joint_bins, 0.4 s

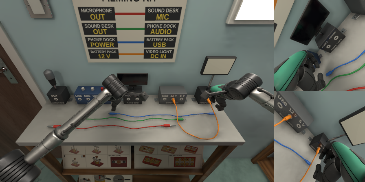R joints 36 60 -33 108 33 -74 29, 540 -355 81, 3 -28 -96, 100 0 3, 6, tips 17 31 107, 18 62 108, 7 43 74, -10 40 66, -21 39 60. L joints 45 20 -46 100 6 -96 36, 549 105 69, 2 28 -96, -100 1 -2, 6, tips 18 -32 107, 18 -63 108, 6 -43 74, -10 -40 66, -22 -39 60. Torso joints 281. Base. Head 0 34. Camera 127 0 497, 78 0 -63, 0 -100 0

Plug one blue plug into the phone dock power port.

128 128 128 128 128 128 128 17 128 128 128 128 128 128 128 128 128 128 128 128 128 128 128 119 133 125 121 128 153 122 16 128 128 128 128 128 128 128 128 128 128 128 128 128 128 128 128 128 128 128 128 128
